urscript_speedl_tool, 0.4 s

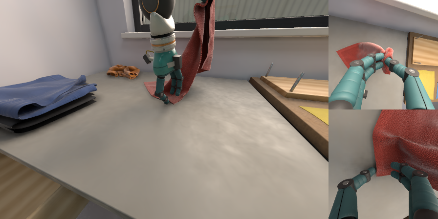R 22 155 345, 15 96 21, 58 -26 77, 34, tips 0 -27 145, 12 24 147, -12 25 147. L 123 -122 448, 29 88 36, 94 -20 -28, 0, tips 0 11 146, 12 -6 146, -12 -6 147. Base. Head 14 32. Camera 979, 0 52 85, 100 0 0

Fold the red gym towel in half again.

speedl(in_tool([0.001, 0.008, 0.008, 0.26, -0.01, 0.00]), a=5) # right
rq_move(186) # right
set_thumb([0.000, 0.000, 0.000]) # right
set_index([0.000, 0.000, 0.000]) # right
set_middle([0.000, 0.000, 0.000]) # right
speedl(in_tool([0.000, 0.000, 0.000, 0.00, 0.00, 0.00]), a=5) # left
rq_move(255) # left
set_thumb([0.000, 0.000, 0.000]) # left
set_index([0.000, 0.000, 0.000]) # left
set_middle([0.000, 0.000, 0.000]) # left
set_base([0.000, 0.000, 0.000])
set_head([0.00, 0.00])
